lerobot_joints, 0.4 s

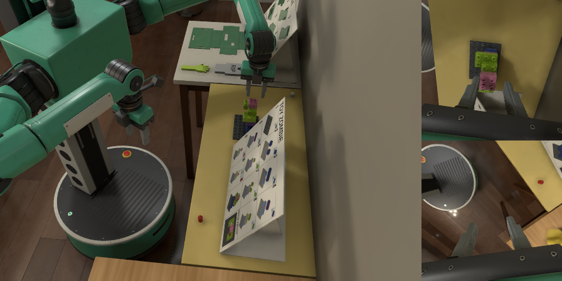R joints 116 44 -94 128 -67 89 0, 409 -145 280, 0 1 -100, 99 -11 0, 51. L joints 107 54 -107 106 -82 85 -19, 569 293 173, 0 1 -100, 94 35 0, 41. Torso joints 551. Camera 945 -644 1061, -34 56 -75, 86 51 0
{"right_j1.pos": 116.3, "right_j2.pos": 43.7, "right_j3.pos": -94.1, "right_j4.pos": 127.8, "right_j5.pos": -66.6, "right_j6.pos": 89.1, "right_j7.pos": -0.2, "right_grip.pos": 46, "left_j1.pos": 106.7, "left_j2.pos": 53.7, "left_j3.pos": -106.8, "left_j4.pos": 105.7, "left_j5.pos": -81.9, "left_j6.pos": 84.5, "left_j7.pos": -19.2, "left_grip.pos": 37, "t1.pos": 550.5}

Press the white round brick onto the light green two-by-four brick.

{"right_j1.pos": 116.3, "right_j2.pos": 43.8, "right_j3.pos": -94.2, "right_j4.pos": 127.8, "right_j5.pos": -66.7, "right_j6.pos": 89.1, "right_j7.pos": -0.2, "right_grip.pos": 46, "left_j1.pos": 104.4, "left_j2.pos": 58.9, "left_j3.pos": -108.2, "left_j4.pos": 99.7, "left_j5.pos": -86.9, "left_j6.pos": 85.2, "left_j7.pos": -46.7, "left_grip.pos": 37, "t1.pos": 551.0}
